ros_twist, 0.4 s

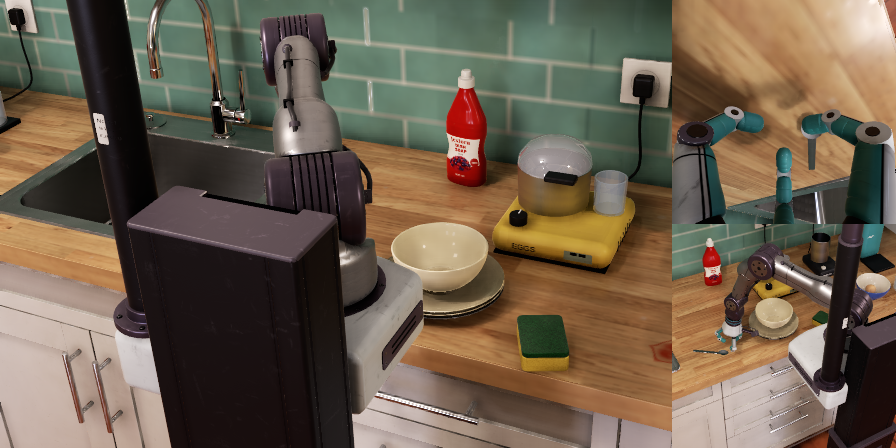R 432 238 26, 14 9 -99, -29 96 4, 37, tips 0 -27 111, 21 12 110, -21 12 111. Camera -749 -479 874, 76 43 -49, 46 -89 -7

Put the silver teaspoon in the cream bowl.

twist: {linear: {x: 0.004, y: 0.020, z: -0.002}, angular: {x: 0.01, y: -0.02, z: 0.00}}
gripper: {position: 0.040}
thumb: {thumb_x: 0.000, thumb_y: 0.000, thumb_z: 0.000}
index: {index_x: 0.000, index_y: 0.000, index_z: 0.000}
middle: {middle_x: 0.000, middle_y: 0.000, middle_z: 0.000}
